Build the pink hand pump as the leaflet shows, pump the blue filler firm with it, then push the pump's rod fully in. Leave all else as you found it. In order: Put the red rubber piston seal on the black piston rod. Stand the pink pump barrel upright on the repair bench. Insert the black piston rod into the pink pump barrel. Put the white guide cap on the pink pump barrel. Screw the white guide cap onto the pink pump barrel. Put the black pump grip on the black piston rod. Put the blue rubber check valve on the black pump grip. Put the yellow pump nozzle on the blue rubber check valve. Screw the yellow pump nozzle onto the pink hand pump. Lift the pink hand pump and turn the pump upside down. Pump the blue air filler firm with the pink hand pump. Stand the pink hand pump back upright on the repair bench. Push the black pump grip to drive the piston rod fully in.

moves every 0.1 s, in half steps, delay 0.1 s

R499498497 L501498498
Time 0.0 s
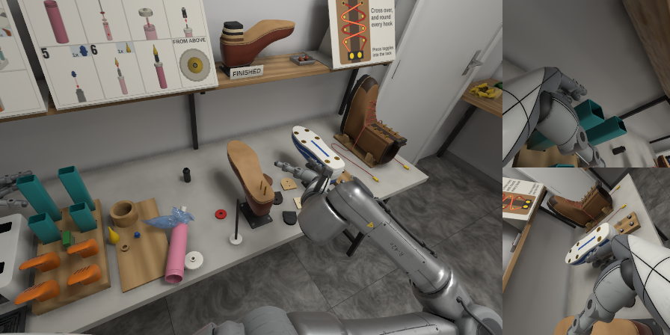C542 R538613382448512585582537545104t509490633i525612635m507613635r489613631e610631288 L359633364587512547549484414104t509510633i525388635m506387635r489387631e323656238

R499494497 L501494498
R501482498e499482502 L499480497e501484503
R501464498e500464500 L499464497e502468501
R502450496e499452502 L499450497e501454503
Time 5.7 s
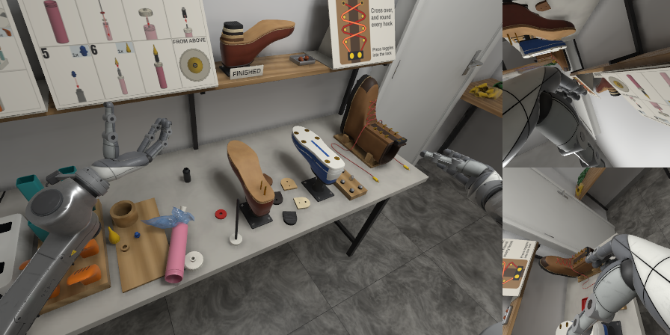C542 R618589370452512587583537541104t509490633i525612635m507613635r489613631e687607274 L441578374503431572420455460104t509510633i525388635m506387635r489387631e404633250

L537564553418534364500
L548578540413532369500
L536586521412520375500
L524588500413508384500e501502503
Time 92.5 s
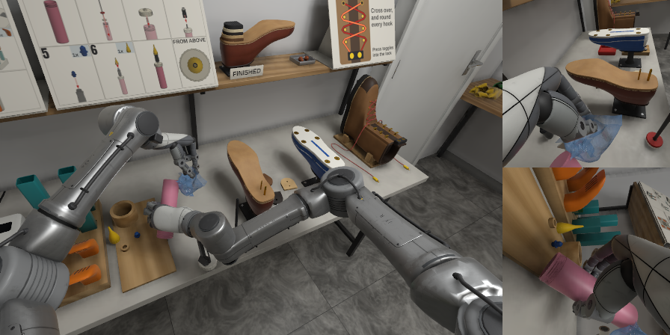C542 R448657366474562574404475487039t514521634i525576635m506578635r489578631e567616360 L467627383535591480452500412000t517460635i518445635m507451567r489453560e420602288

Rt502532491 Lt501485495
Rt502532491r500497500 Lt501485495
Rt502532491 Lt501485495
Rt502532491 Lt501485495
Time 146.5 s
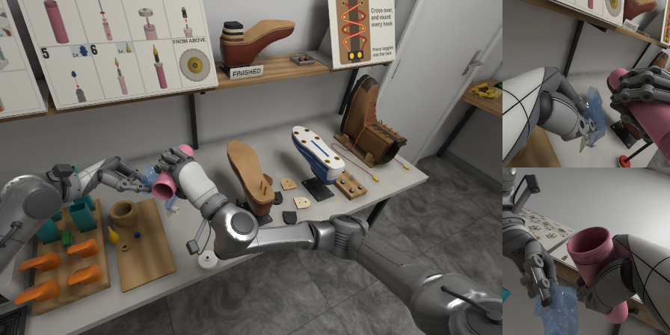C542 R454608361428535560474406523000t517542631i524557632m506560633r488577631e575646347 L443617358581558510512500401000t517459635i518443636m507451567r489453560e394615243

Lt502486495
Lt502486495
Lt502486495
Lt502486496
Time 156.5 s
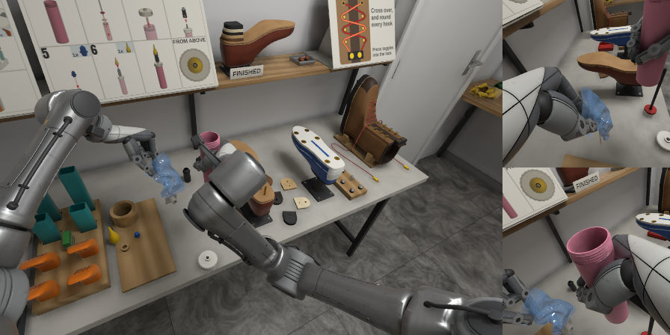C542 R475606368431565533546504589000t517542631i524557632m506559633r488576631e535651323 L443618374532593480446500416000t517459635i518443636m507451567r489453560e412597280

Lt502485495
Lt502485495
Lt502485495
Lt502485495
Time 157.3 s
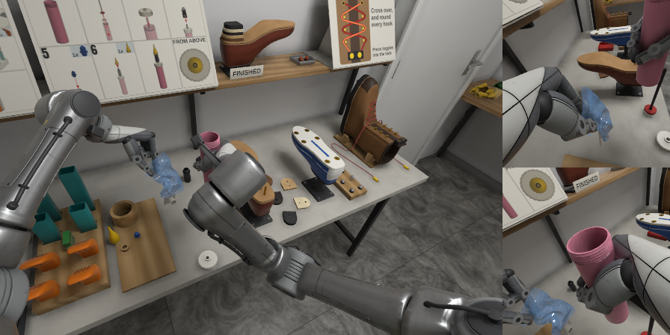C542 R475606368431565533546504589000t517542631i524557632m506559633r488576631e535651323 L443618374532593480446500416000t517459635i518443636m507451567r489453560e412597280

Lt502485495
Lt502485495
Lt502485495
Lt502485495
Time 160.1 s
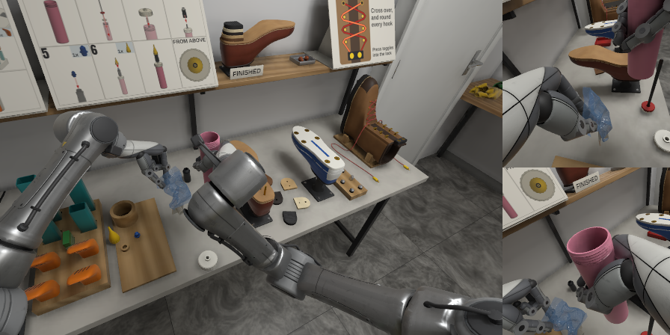C542 R475606368431565533546504589000t517542632i524557632m506559633r489576631e535651323 L449628371529594481446500416000t517459635i518443636m507451567r489453560e410604277

L510536502500492500500t502485495e502520496
L505536509500490500500t502485495e503514499
L501534512500488500500t502485495
L494530517500486500500t502485495
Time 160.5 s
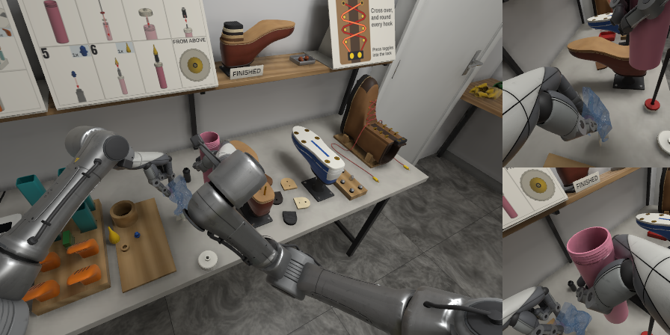C542 R475606368431565533546504589000t517542632i524557632m506559633r489576631e535651323 L451637372530594483452500412000t517459635i518443636m507451567r489453560e409609275

L492526523502484501500t502485495
L490524526502482501500t502485495
L489524528500482500500t502485495
L487524527500480500500t502485495
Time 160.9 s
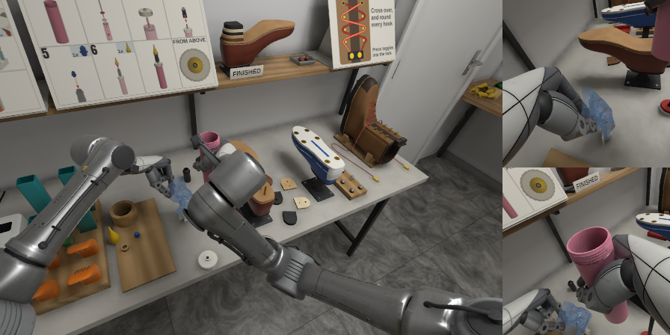C542 R475606368431565533546504589000t517542632i524557632m506559633r489576631e535651323 L449642377532594487461500408000t517459635i518443636m507451567r489453560e410611275

L487524527500480500500t502485495
Rt503512496i500495498r499497499 L487526527501478498500t502485495
L486526529501476498500t502485495
L486528529501476498500t502485495
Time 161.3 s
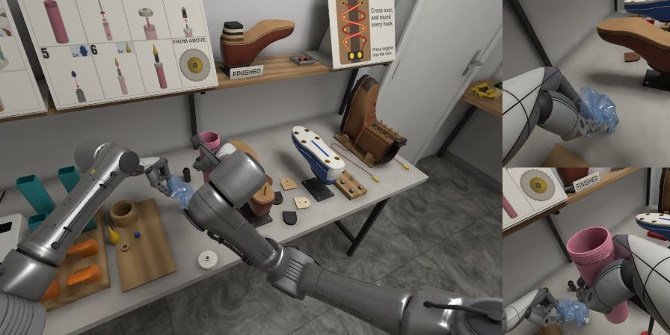C542 R475606368431565533546504589000t517542632i524557632m506559633r489576631e535651323 L446648383535593491475500403000t517459635i518443636m507451567r489453560e412614277

L486528529501476498500t502485495
L487530527501476498500t502485495
L486530525501476498500t502485495
L487530523501476498500t502485495
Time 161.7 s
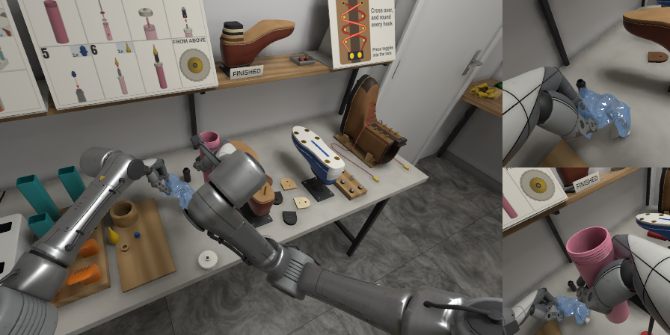C542 R475606368431565533546504589000t517542631i524556632m506559633r488576631e535651323 L443654390538593496491500400000t517459635i518443636m507451567r489453560e415617279

L490530522501478498500t502485495
L491530520501478498500t502485495
L492530518501478498500t502485495
L494528517501480498500t502485495
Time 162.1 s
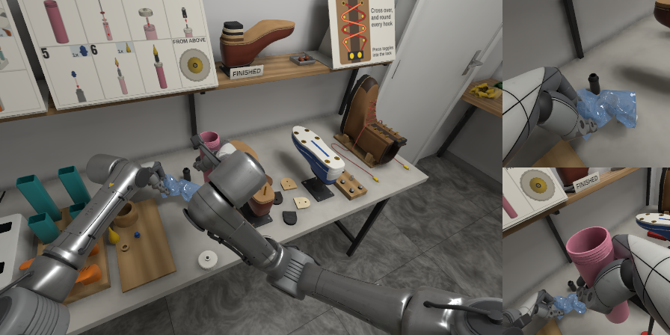C542 R475606368431565533546504589000t517542631i524556632m506559633r488576631e535651323 L440660395540592502507499400000t517459635i518443636m507451567r489453560e418621280

L493526515503484499500t502485495
L495520511503486499500t502485495
L497514507501490498500t502485495
L500508504501494498500t502485495
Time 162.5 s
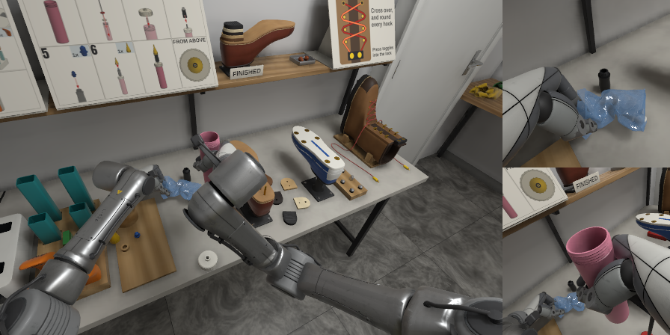C542 R475606368431565533546504589000t517542631i524556632m506559633r488576631e535651323 L438666399541591508520500402000t517459635i518443636m507451567r489453560e420624280

L502504501t502485495
Lt502485495
L501498498500498500500t502485495
Lt502485495
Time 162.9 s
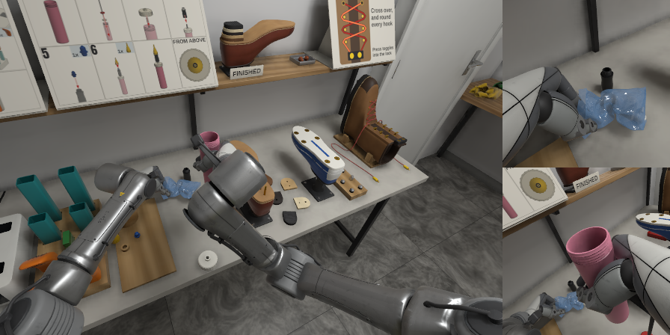C542 R475606368431565533546504589000t517542631i524556632m506559633r488576631e535651323 L438668399541591509522500402000t517459635i518443636m507451567r489453560e421625281

Lt502485495
Lt502485495
Lt502485495
Lt502485495
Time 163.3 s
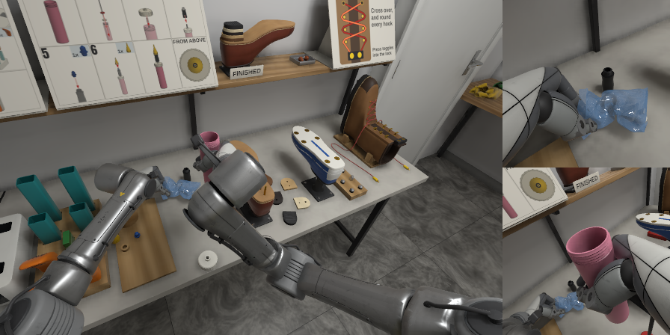C542 R475606368431565533546504589000t517542631i524556632m506559633r488576631e535651323 L438668400541591510523500403000t517459635i518443636m507451567r489453560e421626281

Lt502485495
Lt502485495
Lt502485495
Lt502485495
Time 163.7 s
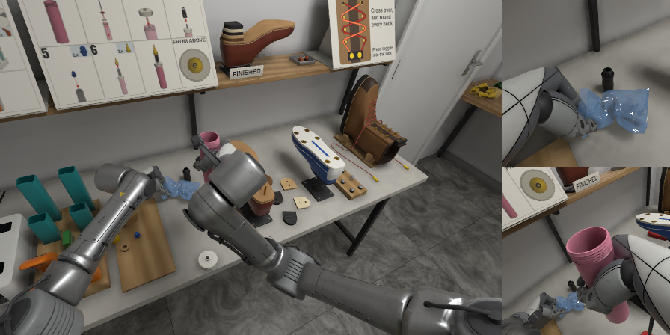C542 R475606368431565533546504589000t517542631i524556632m506559633r488576631e535651323 L438668400541591510523500403000t517459635i518443636m507451567r489453560e421626281

Lt502485495
Lt502485495
Lt502485495
Lt502485495
Lt502485495
Lt502485495
Lt502485495
Lt502485495
Lt502485495
Lt502485495
Lt502485495
Lt502485495
Lt502485495
Lt502485495
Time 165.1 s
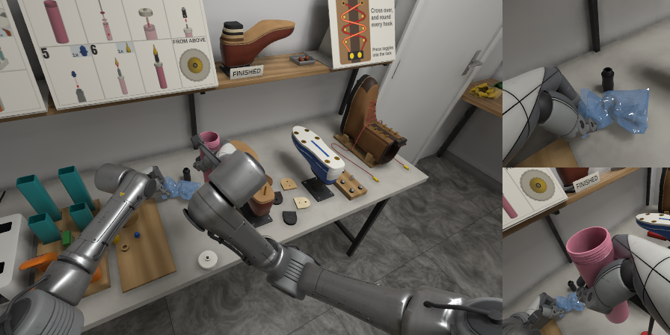C542 R475606368431565533546504589000t517542631i524556632m506559633r488576631e535651323 L438668400541591510523500403000t517459635i518443636m507451567r489453560e421626281

Lt502485495
Lt502485495
Lt502485495
Lt502485495
Lt502485495
Lt502485495
Lt502485495
Lt502485495
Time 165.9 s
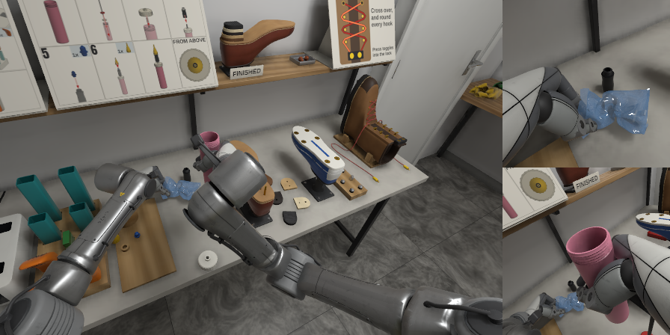C542 R475606368431565533546504589000t517542631i524556632m506559633r488576631e535651323 L438668400541591510523500403000t517459635i518443636m507451567r489453560e421626281

Rt503512497 Lt502485495
Rt503512497 Lt502485495
Rt504512496 Lt502485495
Rt504512496 Lt502485495
Rt504512496 Lt502485495
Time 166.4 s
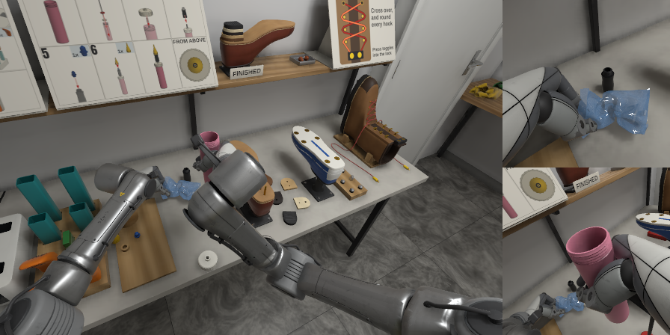C542 R475606368431565533546504589000t518543631i524557632m506559633r488577631e535651323 L438668400541591510523500403000t517459635i518443636m507451567r489453560e421626281

Rt504511496 Lt502485495
Rt504511496 Lt502485495
Rt504511496 Lt502485495
Rt503511497i498494499 Lt502485495
Rt503511497 Lt502485495
Rt504511497 Lt502485495
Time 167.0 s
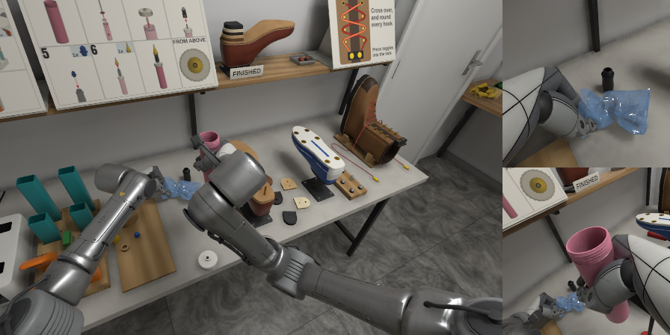C542 R475606368431565533546504589000t518543631i524557632m506559633r488577631e535651323 L438668400541591510523500403000t517459635i518443636m507451567r489453560e421626281

Rt504512496i499493497r500497500 Lt502485495
Rt504512496 Lt502485495
Rt504512496 Lt502485495
Rt504512496r500497499 Lt502485495
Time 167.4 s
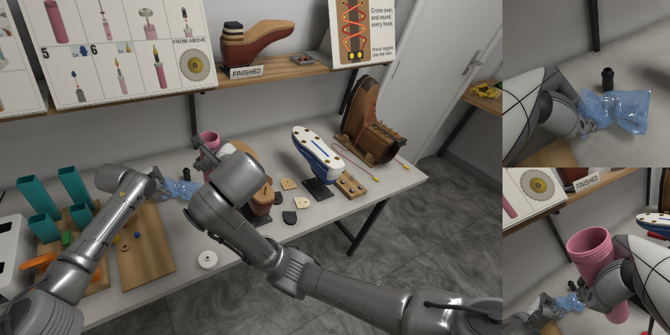C542 R475606368431565533546504589000t517542631i523557632m506559633r488576631e535651323 L438668400541591510523500403000t517459635i518443636m507451567r489453560e421626281

Rt504512496r500496499 Lt502485495
Rt503512496 Lt502485495
Rt503511496r500497499 Lt502485495
Rt503511496 Lt502485495
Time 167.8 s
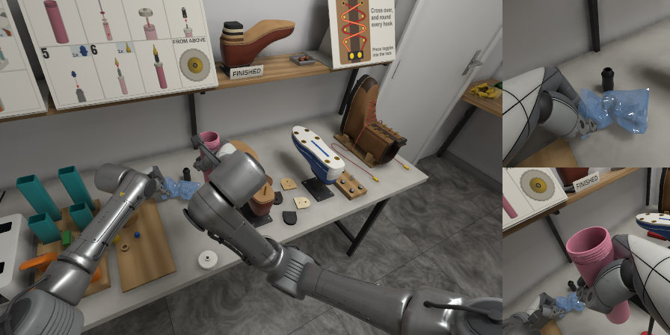C542 R475606368431565533546504589000t518543631i523557632m506559633r488575631e535651323 L438668400541591510523500403000t517459635i518443636m507451567r489453560e421626281

Lt502485495
Lt502485495
Lt502485495
Lt502485495
Lt502485495
Lt502485495
Lt502485495
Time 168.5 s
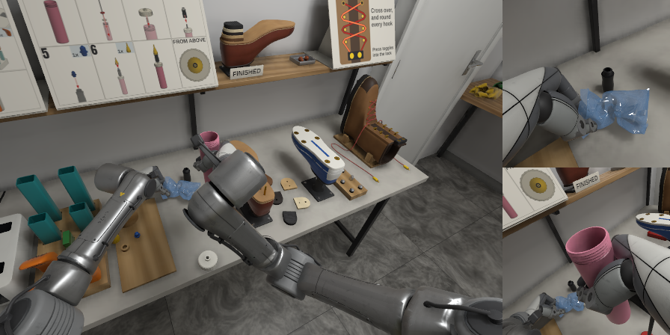C542 R475606368431565533546504589000t518543631i523557632m506559633r488575631e535651323 L438668400541591510523500403000t517459635i518443636m507451567r489453560e421626281

Lt502485495
Lt502485495
Lt502485495
Lt502485495
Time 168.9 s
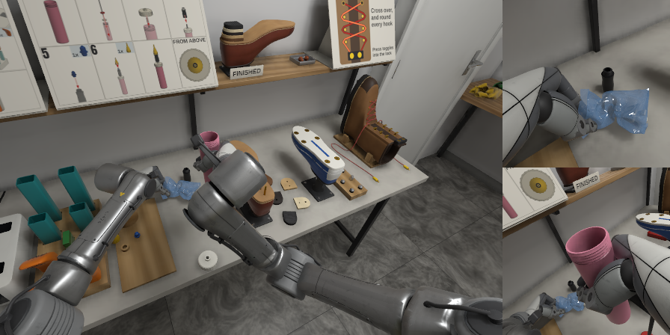C542 R475606368431565533546504589000t518543631i523557632m506559633r488575631e535651323 L438668400541591510523500403000t517459635i518443636m507451567r489453560e421626281

Lt502485495
Lt502485495
Lt502485495
Lt502485495
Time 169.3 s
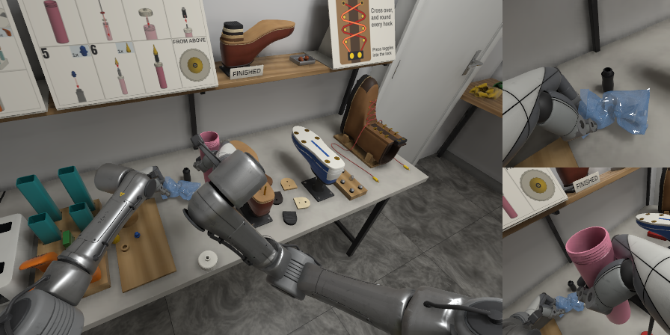C542 R475606368431565533546504589000t518543631i523557632m506559633r488575631e535651323 L438668400541591510523500403000t517459635i518443636m507451567r489453560e421626281

Lt502485495
Lt502485495
Lt502485495
Lt502485495
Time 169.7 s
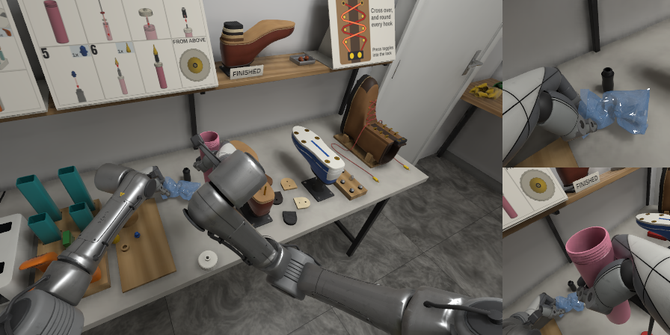C542 R475606368431565533546504589000t518543631i523557632m506559633r488575631e535651323 L438668400541591510523500403000t517459635i518443636m507451567r489453560e421626281

Lt502485495
Lt502485495
Lt502485495
Lt502485495
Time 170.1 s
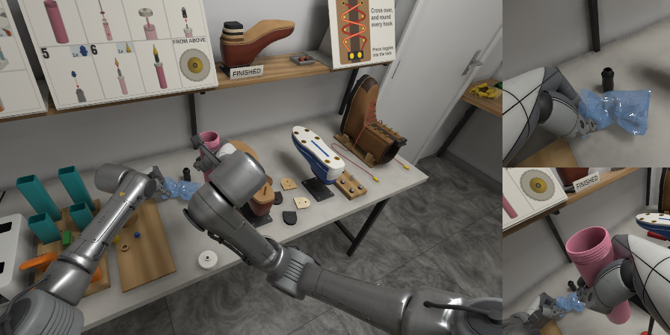C542 R475606368431565533546504589000t518543631i523557632m506559633r488575631e535651323 L438668400541591510523500403000t517459635i518443636m507451567r489453560e421626281

Lt502485495
Lt502485495
Lt502485495
Lt502485495
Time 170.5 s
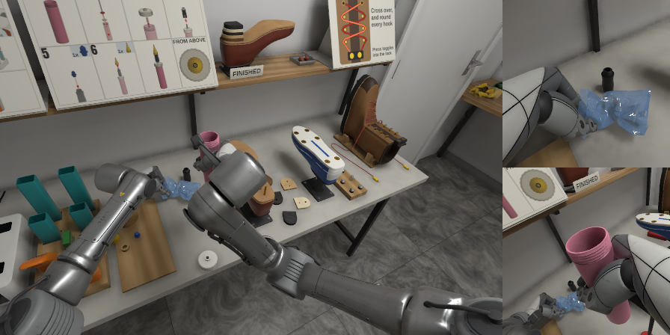C542 R475606368431565533546504589000t518543631i523557632m506559633r488575631e535651323 L438668400541591510523500403000t517459635i518443636m507451567r489453560e421626281

Lt502485495
Lt502485495
Lt502485495
Lt502485495
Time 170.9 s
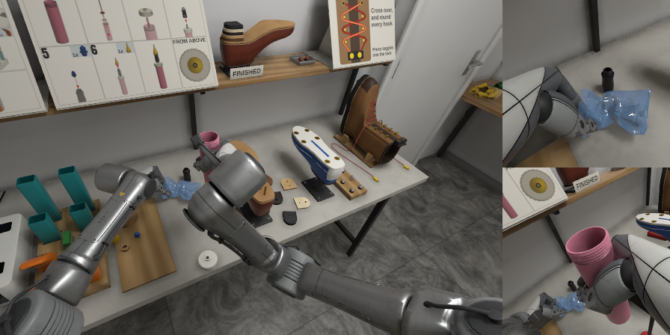C542 R475606368431565533546504589000t518543631i523557632m506559633r488575631e535651323 L438668400541591510523500403000t517459635i518443636m507451567r489453560e421626281

Lt502485495
Lt502485495
Lt502485495
Lt502485495
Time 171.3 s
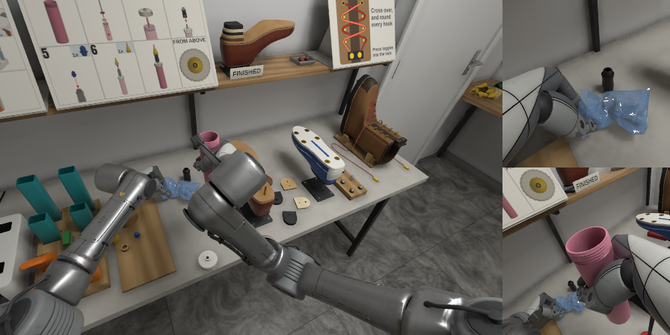C542 R475606368431565533546504589000t518543631i523557632m506559633r488575631e535651323 L438668400541591510523500403000t517459635i518443636m507451567r489453560e421626281

Lt502485495
Rt501510497 Lt502485495
Lt502485495
Lt502485495
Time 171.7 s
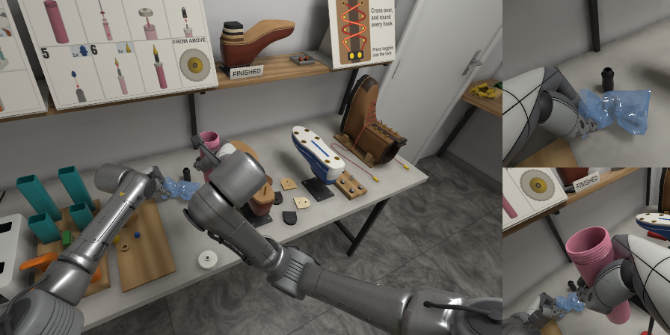C542 R475606368431565533546504589000t518543631i523557632m506559633r488575631e535651323 L438668400541591510523500403000t517459635i518443636m507451567r489453560e421626281

Lt502485495
Lt502485495
Lt502485495
Lt502485495
Lt502485495
L505494498502502501500t502485495
L506488496501504503500t502485495
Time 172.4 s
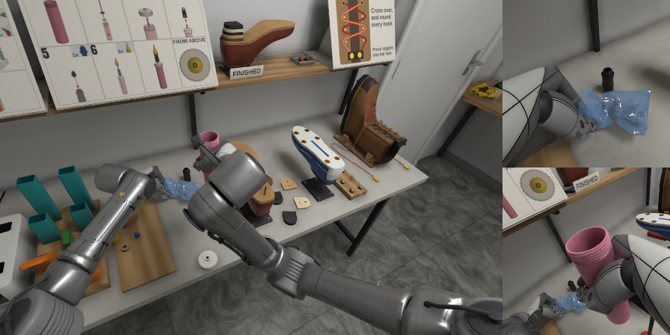C542 R475606368431565533546504589000t517542631i523557632m506559633r488575631e535651323 L438668400541591510523500403000t517459635i518443636m507451567r489453560e421626281

L511476496499508502500t502485495
L513466495499512502500t502485495
L519458493501516503500t502485495
L520452494500518504500t502485495
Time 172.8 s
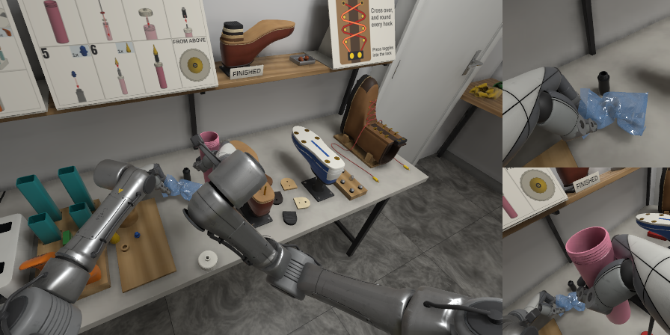C542 R475606368431565533546504589000t517542631i523557632m506559633r488575631e535651323 L439663399541591507516500401000t517459635i518443636m507451567r489453560e420622281

L519448491498520504500t502485495
L520448490499522502500t502485495e498462514
Rt501511497r500498500 L518448486499524502500t502485495
L515448483499526502500t502485495
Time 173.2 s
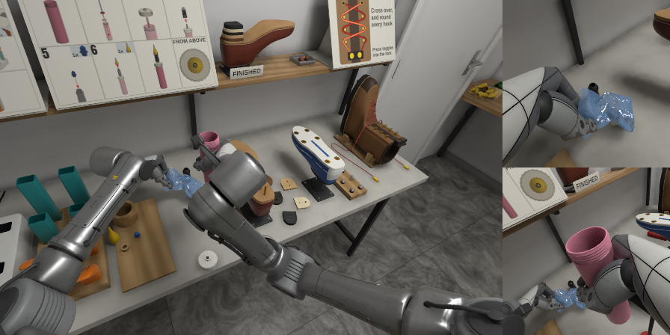C542 R475606368431565533546504589000t517542631i523557632m506559633r488575631e535651323 L443654397539592502504501400000t517459635i518443636m507451567r489453560e419617283

L516446481501526503500t502485495
Rt501512496 L515448478501528503500t502485495
Rt501512496 L514450475499528502500t502485495
Rt501512496 L514454474498528499500t502485495
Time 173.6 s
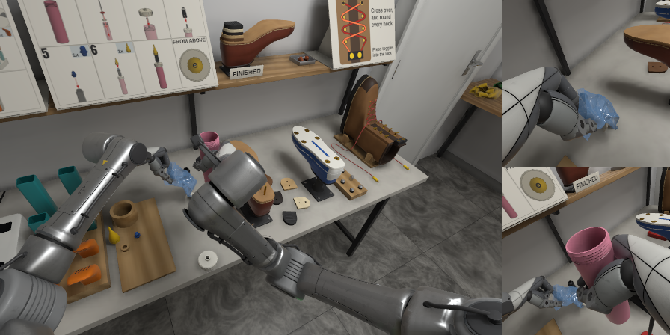C542 R475606368431565533546504589000t517542632i523557632m506559633r488575631e535651323 L445644393537593495485501401000t517459635i518443636m507451567r489453560e417611284

Rt501511496 L516460470498526499500t502485495
Rt501511496 L515468463500524500500t502485495
Rt501511497r500497499 L517478455499522502500t502485495
Rt501511497 L517486449498522499500t502485495
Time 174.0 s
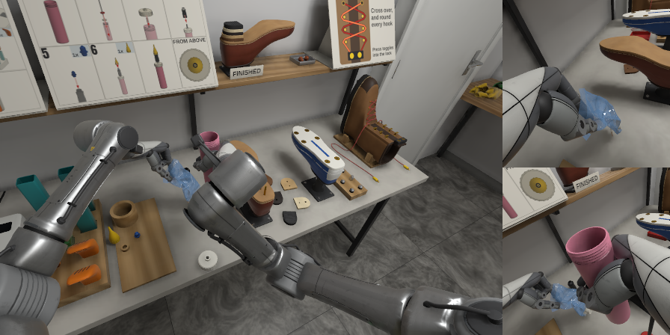C542 R475606368431565533546504589000t518543631i523557632m506559633r488575631e535651323 L448636387535593489467501406000t517459635i518443636m507451567r489453560e416607283

Rt501511497 L518490447498522499500t502485495
Rt501512496r500498500 L518492447498520499500t502485495
Rt501512496 L518494451498518499500t502485495
Rt501512496 L517496455498516499500t502485495e487502481
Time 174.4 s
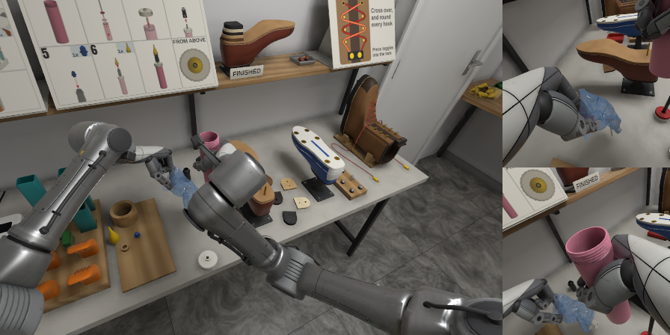C542 R475606368431565533546504589000t517542632i523557632m506559633r488575631e535651323 L451634376532593483453500412000t517459635i518443636m507451567r489453560e412608278

Rt501511496r500497499 L514500460498510499500t502485495
Rt500511496 L512502470498506499500t502485495
Rt500511497 L509504480t502485495
Rt500511497 L506502487t502485495
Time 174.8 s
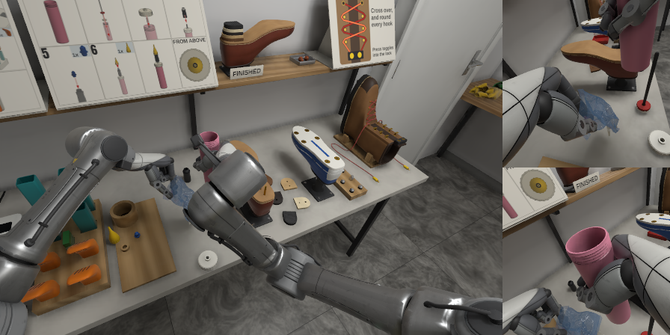C542 R475606368431565533546504589000t518543631i523557632m506559633r488575631e535651323 L454634368531593480446500416000t517459635i518443636m507451567r489453560e409609274

Rt500511497 L505500494500500500500t502485495
Rt500512496r500498500 Lt502485495
Rt500512496 L503498499t502485495
Rt500512496 Lt502485495
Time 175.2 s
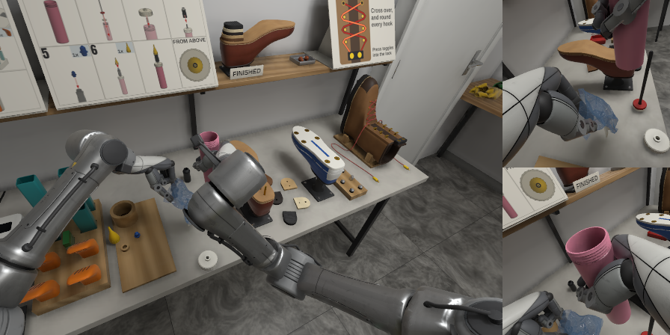C542 R475606368431565533546504589000t517542632i523557632m506559633r488575631e535651323 L454635367531593480446500416000t517459635i518443636m507451567r489453560e408610273

Rt500511496r500497499 Lt502485495
Rt500511496 Lt502485495
Rt500511496 Lt502485495
Rt500511497 Lt502485495
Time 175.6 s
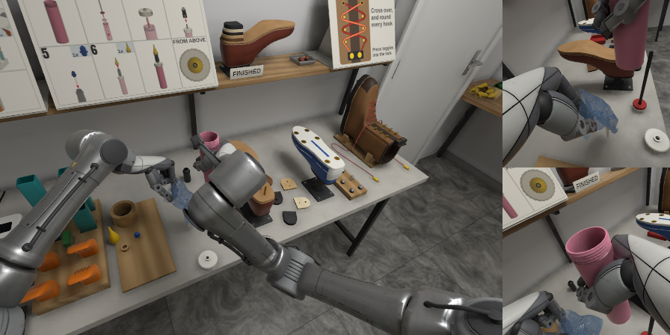C542 R475606368431565533546504589000t518543631i523557632m506559633r488574631e535651323 L454635367531593480446500416000t517459635i518443636m507451567r489453560e408610273

Rt500511497 Lt502485495
Rt500511497 Lt502485495
Rt500512496r500498500 Lt502485495
Rt500512496 Lt502485495
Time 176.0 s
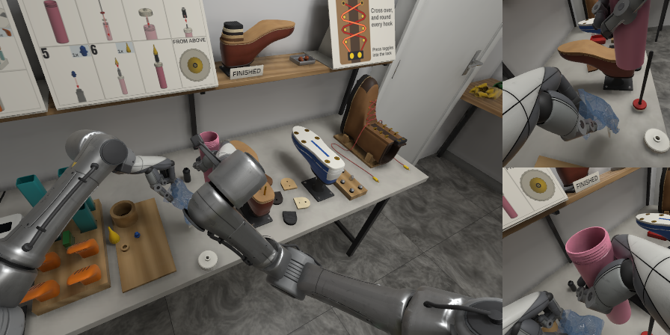C542 R475606368431565533546504589000t517542632i523557632m506559633r488574631e535651323 L454635367531593480446500416000t517459635i518443636m507451567r489453560e408610273

Rt500512496 Lt502485495
Rt500511496r500497499 Lt502485495
Rt500511496 Lt502485495
Rt500511496 Lt502485495
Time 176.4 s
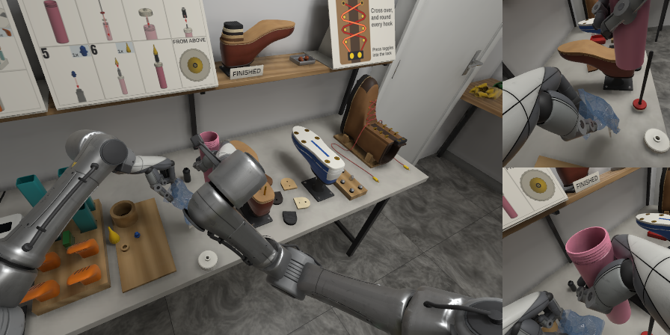C542 R475606368431565533546504589000t517543631i523557632m506559633r488574632e535651323 L454635367531593480446500416000t517459635i518443636m507451567r489453560e408610273

Rt500511496 Lt502485495
Rt500511497 Lt502485495
Rt500511497 Lt502485495
Rt500511497 Lt502485495
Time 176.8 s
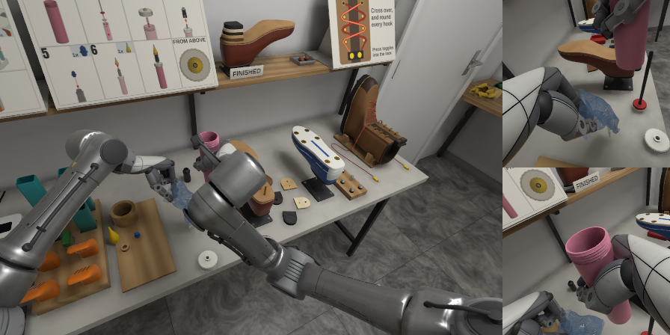C542 R475606368431565533546504589000t518543631i523557632m506559633r488574631e535651323 L454635367531593480446500416000t517459635i518443636m507451567r489453560e408610273

Rt500512496r500498500 Lt502485495
Rt500512496 Lt502485495
Rt500512496 Lt502485495
Rt500511496r500497499 Lt502485495
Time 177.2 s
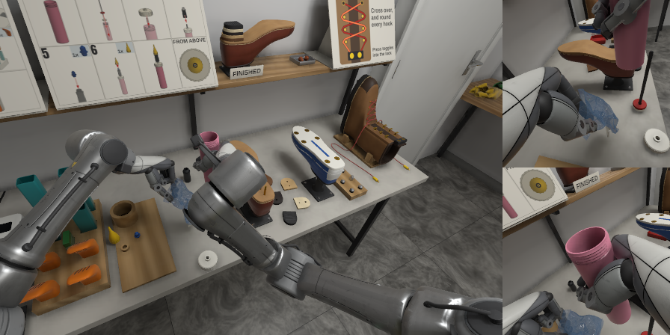C542 R475606368431565533546504589000t517542632i523557632m506559633r488574632e535651323 L454635367531593480446500416000t517459635i518443636m507451567r489453560e408610273

Rt500511496 Lt502485495
Rt499511496 Lt502485495
Rt499511496 Lt502485495
Rt499511497 Lt502485495
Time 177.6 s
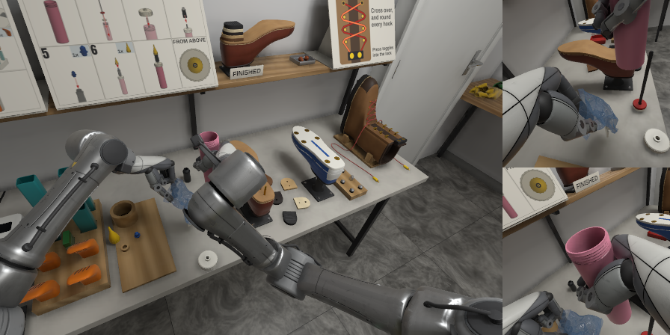C542 R475606368431565533546504589000t518543631i523557632m506559633r488574631e535651323 L454635367531593480446500416000t517459635i518443636m507451567r489453560e408610273

Rt499511497 Lt502485495
Rt499511497 Lt502485495
Rt499512496r500498500 Lt502485495
Rt499512496 Lt502485495
